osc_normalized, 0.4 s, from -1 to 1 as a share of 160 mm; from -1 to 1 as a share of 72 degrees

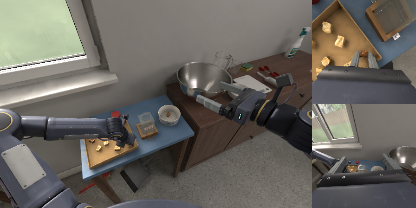R 389 -167 427, 74 66 -16, 65 -75 -8, 110. L 440 155 31, 28 -8 -96, -26 -97 1, 26. Base. Camera 53 2 707, 71 1 -71, 2 -100 0

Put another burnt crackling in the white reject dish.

[0.000, 0.000, 0.000, 0.000, 0.000, 0.000, -1.00, -0.002, -0.002, 0.131, 0.000, 0.000, 0.000, 0.72, 0.000, 0.000, 0.000]
